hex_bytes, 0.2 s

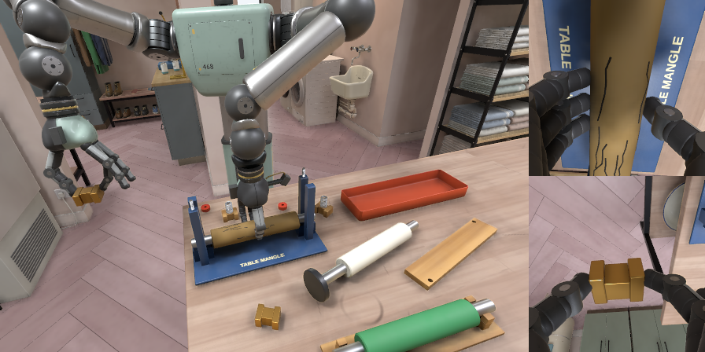R -390 301 488, 6 98 -21, 97 0 26, 40, tips 0 -30 144, 23 81 144, 0 28 146, -23 78 145. L -47 471 536, 1 100 0, 28 0 -96, 41, tips 0 30 144, 23 -28 146, 0 -28 146, -23 -29 146. Base. Camera 544, -3 52 86, 100 5 0

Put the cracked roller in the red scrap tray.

7FC800803800800800CC780080080080080080080080080080080080080180371D800800800CAF8007F3801800800800800800800800800800800800800
